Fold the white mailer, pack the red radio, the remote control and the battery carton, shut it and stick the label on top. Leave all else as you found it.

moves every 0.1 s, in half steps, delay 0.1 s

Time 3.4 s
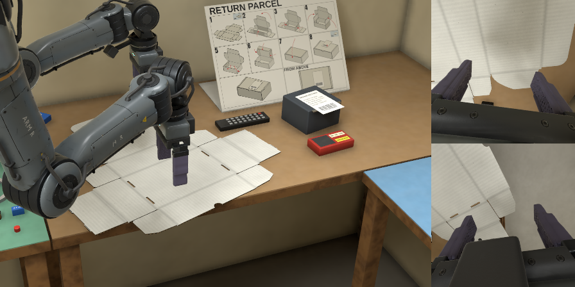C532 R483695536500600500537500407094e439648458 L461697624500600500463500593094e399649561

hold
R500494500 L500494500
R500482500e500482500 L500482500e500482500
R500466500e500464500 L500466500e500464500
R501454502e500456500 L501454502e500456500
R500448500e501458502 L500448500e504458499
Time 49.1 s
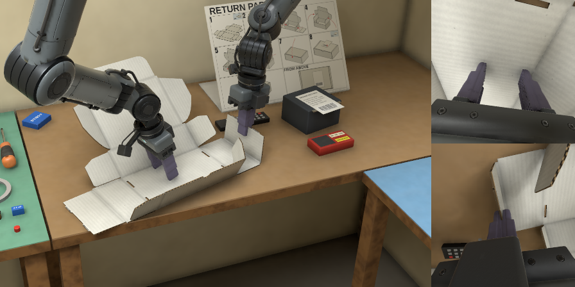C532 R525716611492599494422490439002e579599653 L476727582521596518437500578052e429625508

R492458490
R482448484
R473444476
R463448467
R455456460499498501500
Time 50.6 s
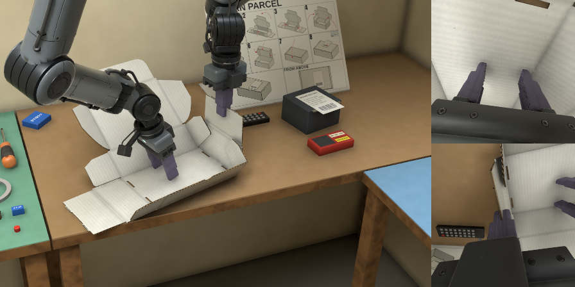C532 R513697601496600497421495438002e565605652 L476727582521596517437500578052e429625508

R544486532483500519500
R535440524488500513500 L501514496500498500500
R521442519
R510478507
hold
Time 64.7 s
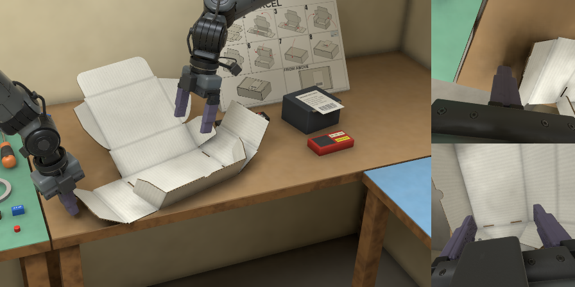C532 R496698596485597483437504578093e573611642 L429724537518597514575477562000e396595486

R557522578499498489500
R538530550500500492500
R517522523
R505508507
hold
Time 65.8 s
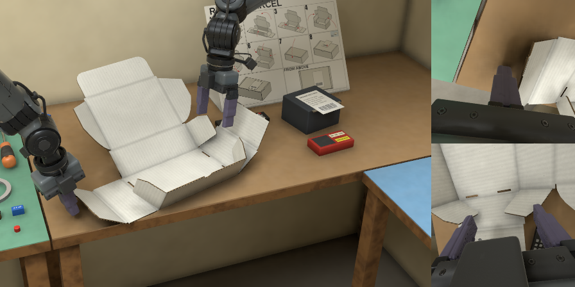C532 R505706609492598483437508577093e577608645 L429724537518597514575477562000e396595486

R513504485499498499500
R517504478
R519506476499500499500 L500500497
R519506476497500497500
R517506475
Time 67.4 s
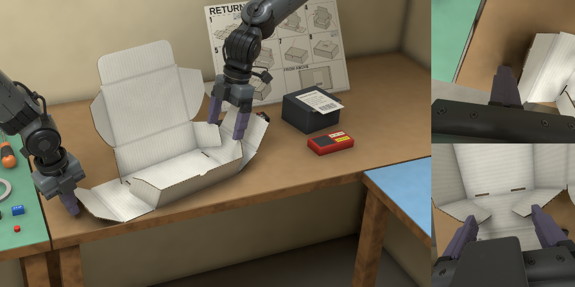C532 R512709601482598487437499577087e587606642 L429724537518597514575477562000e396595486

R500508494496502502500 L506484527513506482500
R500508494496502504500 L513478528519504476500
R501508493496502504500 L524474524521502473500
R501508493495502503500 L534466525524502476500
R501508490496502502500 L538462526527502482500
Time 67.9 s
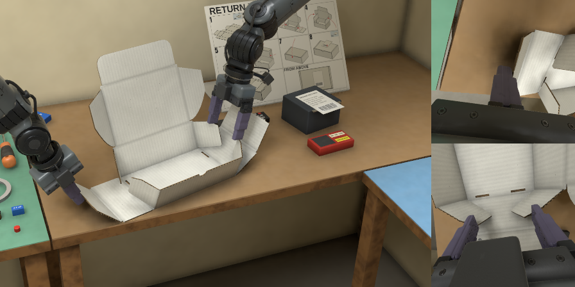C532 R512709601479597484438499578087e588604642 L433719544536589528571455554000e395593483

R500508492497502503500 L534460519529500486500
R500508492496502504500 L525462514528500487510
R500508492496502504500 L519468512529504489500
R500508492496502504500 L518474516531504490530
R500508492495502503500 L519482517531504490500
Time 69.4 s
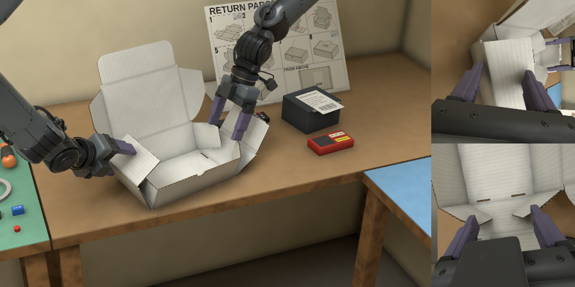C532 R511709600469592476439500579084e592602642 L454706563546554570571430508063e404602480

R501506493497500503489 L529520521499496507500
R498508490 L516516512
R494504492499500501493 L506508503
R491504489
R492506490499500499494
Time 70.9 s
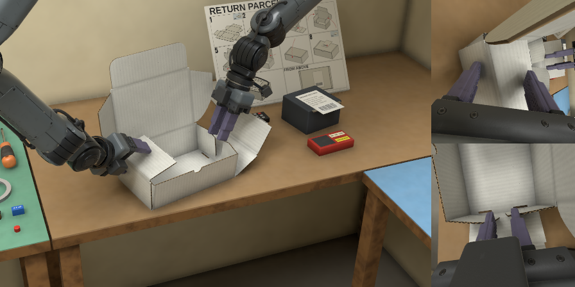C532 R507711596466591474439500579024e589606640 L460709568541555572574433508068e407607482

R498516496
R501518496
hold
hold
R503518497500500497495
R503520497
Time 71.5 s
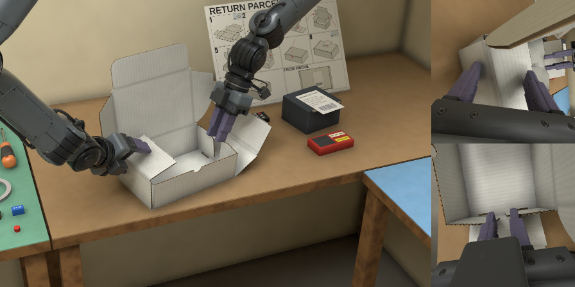C532 R506711596466590474439500579023e589606640 L460709568541555572574433508068e407607482

hold
hold
hold
hold
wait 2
L503518503493498507500
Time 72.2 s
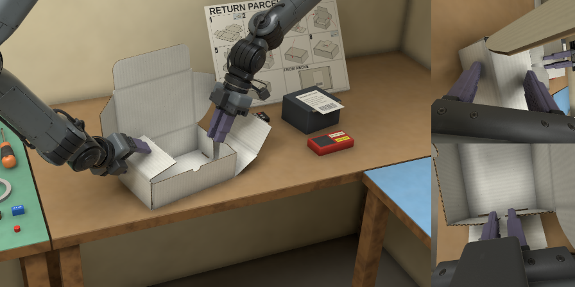C532 R506712596466590474439500579017e588606640 L460709568541555572574433508068e407607482

L503534505487494518491
L504536501481488524500
L503530494480482528477
L501528490479478532500
L499524489475474534462e533526505
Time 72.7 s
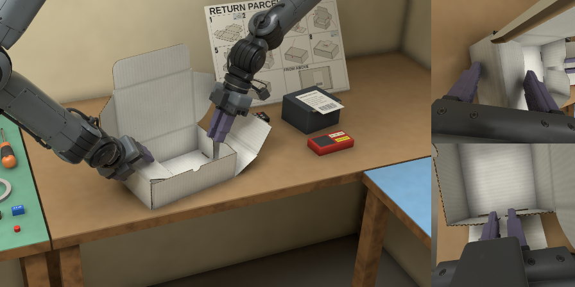C532 R506712596466590474439500579017e588606640 L460716568522571567584451525068e413612483

L495520488474474535500e537530512
L494514486474476535473
L502510486478478531500
L504510487480482525490
L502510486483486519490
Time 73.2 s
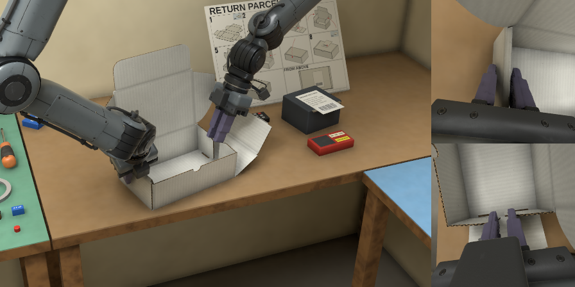C532 R506712596466590474439500579016e588606640 L458720566485585551585485551022e422618486

L502510486487490515500
L502510489492494509500
hold
hold
L505508491497502500496
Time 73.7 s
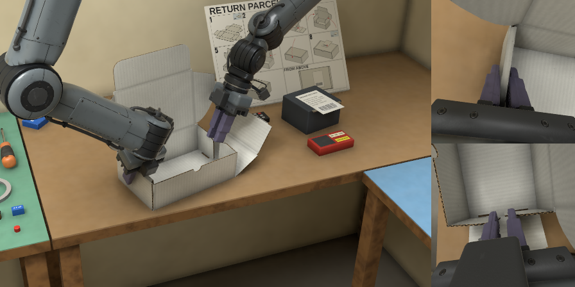C532 R506712596466590474439500579016e588606640 L458720565471586541581499559015e428622490

L505508491497502500509
L507508493500502500490
hold
hold
L504512493497502500500
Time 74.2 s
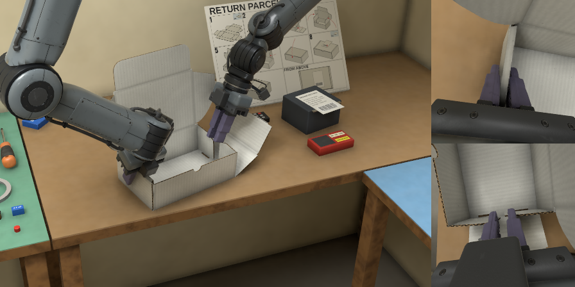C532 R506712596466590473439500579016e588606640 L458721565471586541581499559015e428622490

L505516494497502500493
L505518494497502500494
L505518494499502499494
L505516494499502499494
L505518494
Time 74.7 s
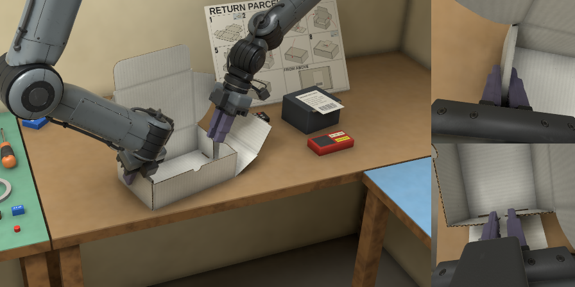C532 R506712596466590474439500579016e588606640 L457721565470586541580500559012e428622490

L505522494
L505526494
L505532494
L505536494
hold
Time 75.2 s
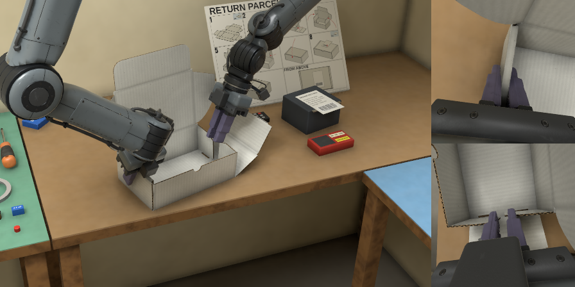C532 R506712595466590473439500579016e588606640 L457721565470586541580500560012e429623490

hold
hold
hold
L505536494
L505538494499504499508
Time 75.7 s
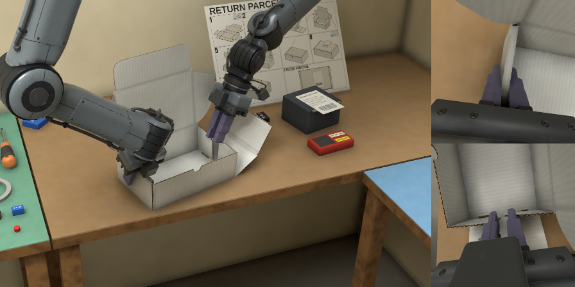C532 R505712595465590473439500579016e588606640 L457721565470586541580500560012e428623490

L505544494
L505548494
R506500500500500500500 L506500500500500500508
L506494500501500499508
hold
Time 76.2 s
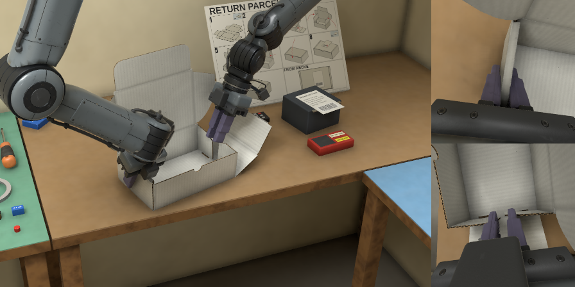C532 R506711596465590473439500579017e589606640 L459721564471587539580500560014e428623490

hold
hold
hold
L499506501
L499512501504502501500
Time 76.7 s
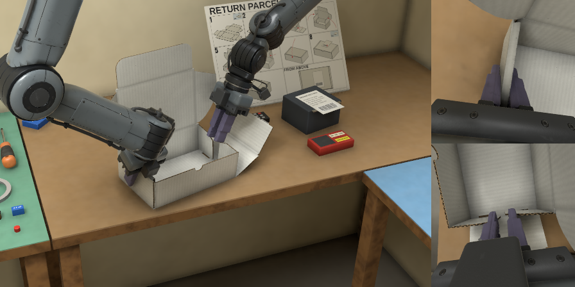C532 R506711595465590473439500579018e588606640 L458721564471587539580500559013e428623490

L500514500
L501516499503502503500
L501520499
L501522499
L501524499
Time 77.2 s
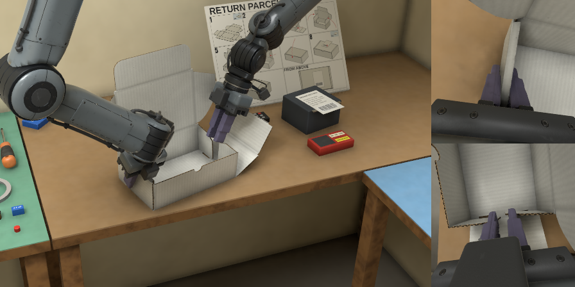C532 R506711595465590473439500579018e588606640 L458723564471587540581500559014e429623490

L501526499
L501524499506504503508
L500522500
hold
hold
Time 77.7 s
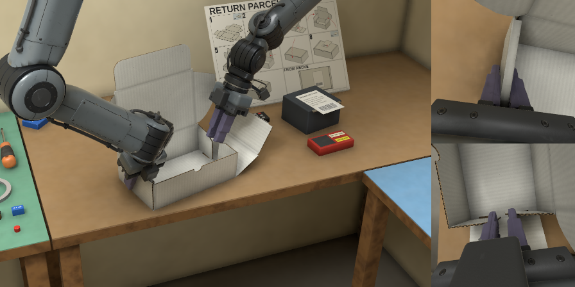C532 R506711595465590473439500579018e588606640 L458724564472588539580499559014e429623490

hold
L500520500506502505500
hold
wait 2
R504454498507502490505 L500520500506502505490
R510406501513500482500
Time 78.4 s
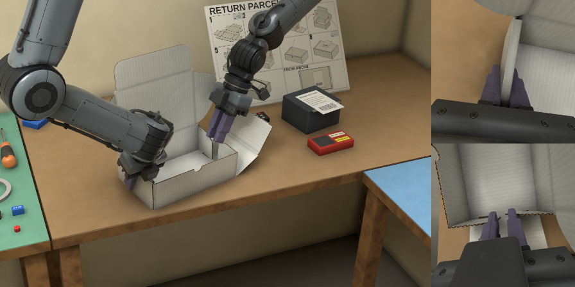C532 R506711595465590473439500579017e588606640 L458724564472588539580499559014e429623490

R525402517519480490500 L500518500
R544426534523456499496
R559454545522440506500
R562476550519430512487
R562492550519430517500 L500516500
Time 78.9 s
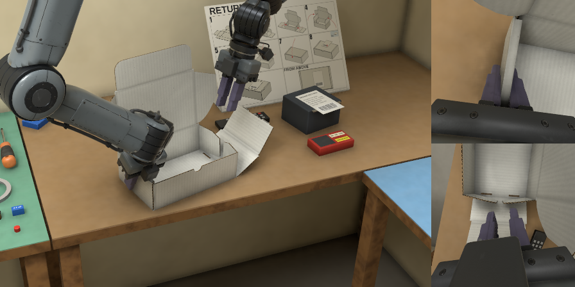C532 R516691602475595482416488552022e597590649 L458724564472588539581500559013e429623490

R555504547518434524493
R549524538515438535500
R537544533511442545500
R534556528510446552500 L499514499509500505500
R531558525509448553493
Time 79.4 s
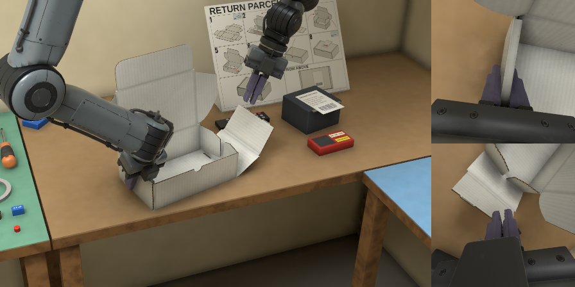C532 R527695613461589477408460499007e605580649 L458724564472588539581500558013e429623490

R531560522507450555500
R526560518507452552500
R503556500505464539500
R475548483501480523500 L499512499
R462542471500490508500
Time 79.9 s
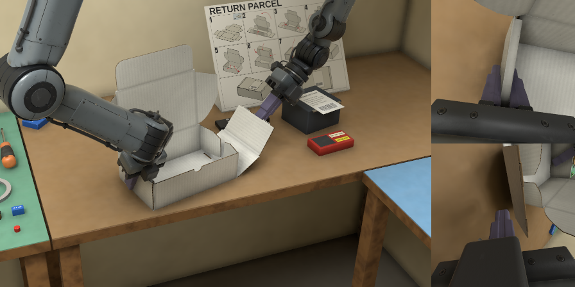C532 R533711618438567460445426461000e601590646 L458724564473588539581500558013e429623490

R460534470
R462512471
R466492475
R472478480503500503500e497494506 L499512499
R473472479506500508525e504492504 L499510499
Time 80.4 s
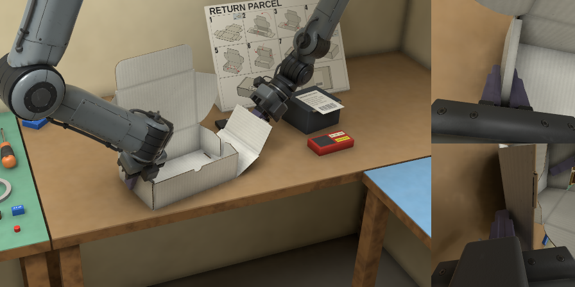C532 R522716610437564457450424458000e594599644 L458724564473588539581500558013e429623490

R478468486515500516500e515490498
R484468491521500522540
R484476494521500519539
R481486494518500516540 L499510499
R480488493516500515528
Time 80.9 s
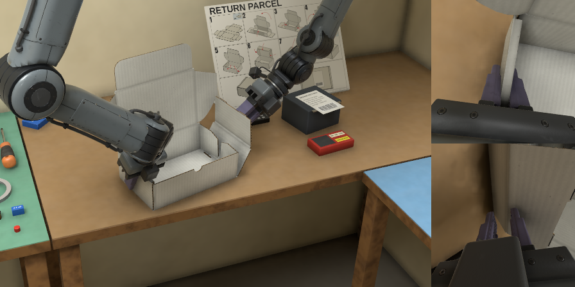C532 R516709606427560467462425446039e597598642 L458724564472588539581499558013e429623490

R480490493516500512516
R474496487515500511500 L499508499
R465498479515500511500
R459496474515500511500
R457496473515500511505
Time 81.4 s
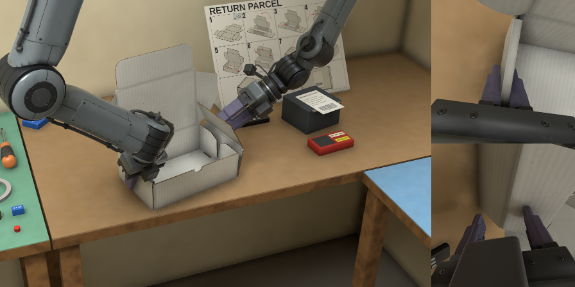C532 R508707603421556475471430435062e596602638 L458724564472587540581499558013e429623490

R463510475510502504500
R470524476507504495500
R479534484508508488500 L500506500
R491540489513514482492
R500538492516518476500
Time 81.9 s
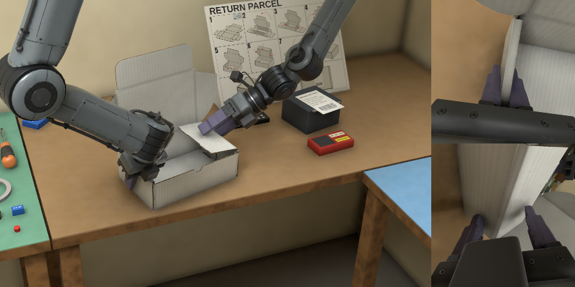C532 R500712597421560485466437430068e592610632 L458724564472587539581500559013e429623490

R505532491520520472477
R510528495524522468500 L499504501
R509524490524522465490
R511522488524524465490 L499502501
R514520494524524465490
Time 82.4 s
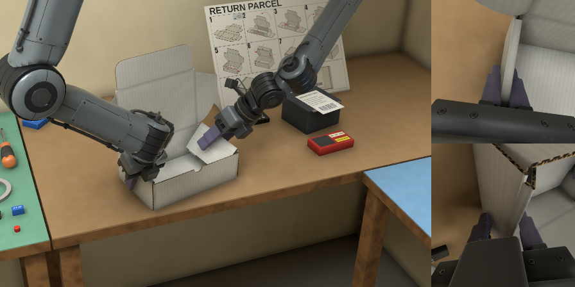C532 R501718597438578511440463429045e590615624 L458724564472588539581500558013e429623490

R512516495521522468490
R514512502518518471479 L497502503506498503510
R511510499513514477500e464524468 L499500504
R508508497509510481500 L499496504
R507508495505504488500 L499496504
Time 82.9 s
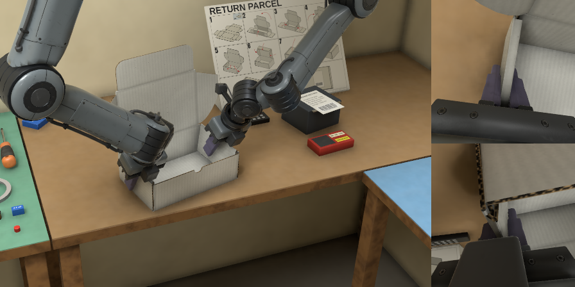C532 R504721598467586538420497440017e581624610 L458724564472588540582500558013e429623490

hold
hold
hold
hold
hold
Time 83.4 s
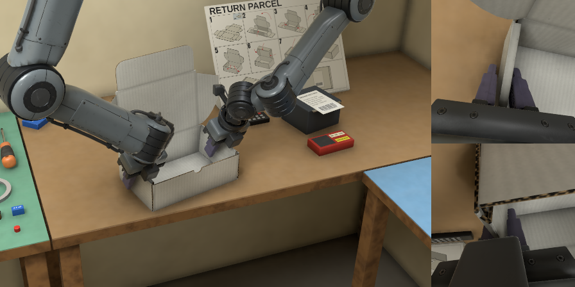C532 R505721597470587540419500441016e580625609 L458723564472587541581499558023e429623490

hold
R501508499501500499492
R501512499501500499492
R501512499501498499492
hold
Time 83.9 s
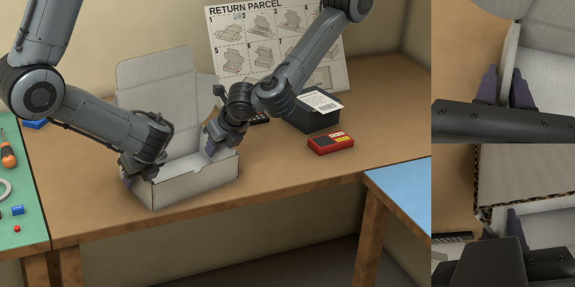C532 R505722597471587541419500441016e580625609 L458723564472587541581499558023e429623490

R500510497499498499493
R500512497499498499493
R500514497500496497494
R500518497500496497500
R500520497
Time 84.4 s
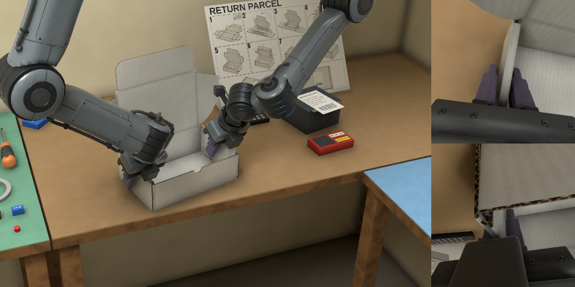C532 R505722598471586541418500442012e580625609 L458723564472587541581499558023e429623490

hold
hold
hold
hold
hold
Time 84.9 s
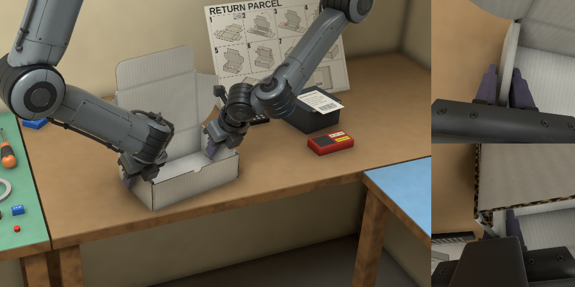C532 R505722598471586541418500442012e580625608 L458723564472587541581499558023e429623490

hold
R498518496499496499508
R498520496
R498522496
R498526496
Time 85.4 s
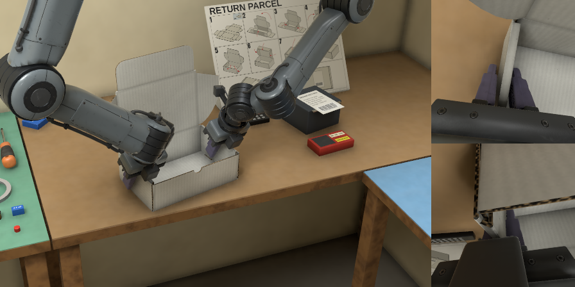C532 R505722598471586541418501442012e579625608 L458723565472587541581499558023e429623490

R498530496
R499528499501496501508
R499528499
R497528500504494504508
R497526500
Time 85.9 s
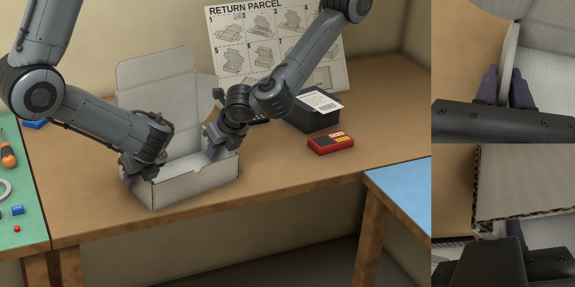C532 R506724597474588539418501443014e580625608 L459723565472587541581499558023e429623490

hold
hold
hold
hold
R497514503509494505514 L497494497500500503505
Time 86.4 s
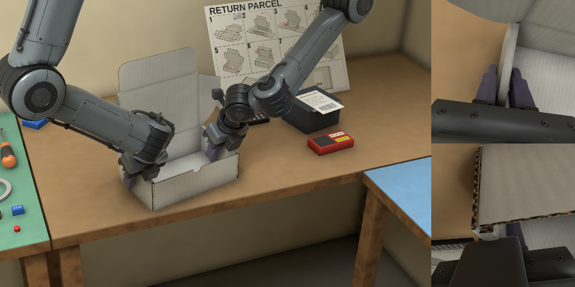C532 R506725597474589537418500443014e580625609 L459723565472587541581499558023e429623490

R497500503510494507517 L498482496500500503508
R497460503509496508500 L498450496501498501500
R497420506505500507523 L501420493501498499515
R510404507493506507500 L495416482501492487500
R525412509481512510523 L487426470500484473513
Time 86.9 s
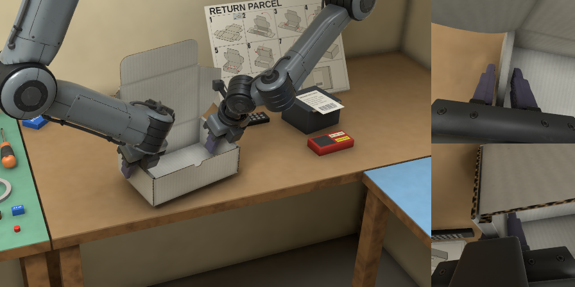C532 R505713597471588538419499442031e585622614 L459710563472587541580497559038e422618485

R539432511467518513500 L481442461501480460500
R546450512457524515500 L479458460502478456500
R536470508468518512500 L486476471501486469500
R517488505 L496492486499496486500
L498500496
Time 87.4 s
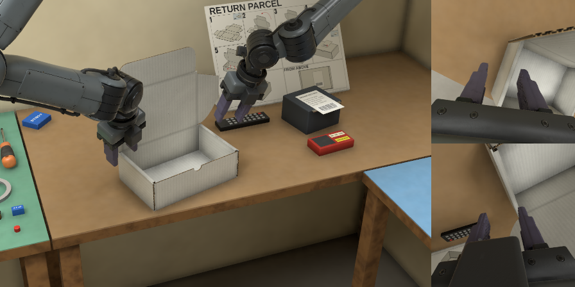C532 R515698599467593517412476459047e602606626 L455698555493592539566475571047e411603470

hold
hold
hold
R536502516492528488510 L492496485498494493503
R574500531486556477520 L486492471498490487505
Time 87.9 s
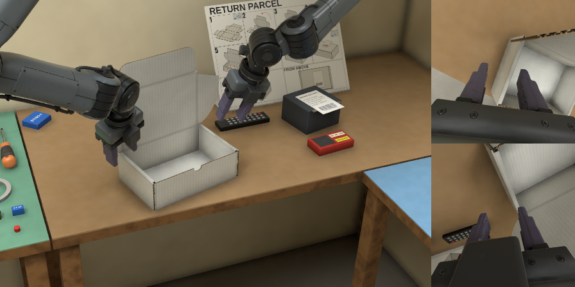C532 R515698599466593517412476459047e602606626 L454698554494592539566475571047e411603470

R596498537489568477500 L484490467498490485500
R607498540496574480529 L487490470498490485508
R615500539499578483500 L484490470498488485500
R620504537502580486513 L486490468498490485500
R622514532502584489500 L486490468498490485500
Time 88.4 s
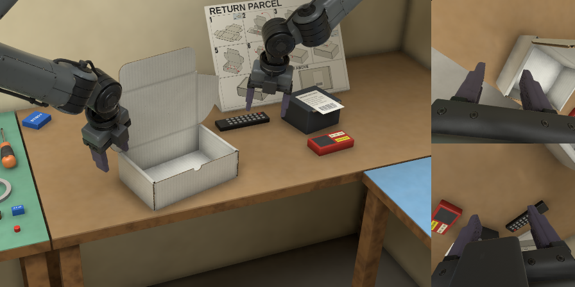C532 R541698609497598521403492522076e612596625 L450695546503593537554468578055e406593464

R619526520501584490500 L484490467498490485500
R615542509501586490500 L484490467496490486500
R603552501500580492500 L486490471498490487500
R564534498500550494500 L491494484500494492500
R521510500
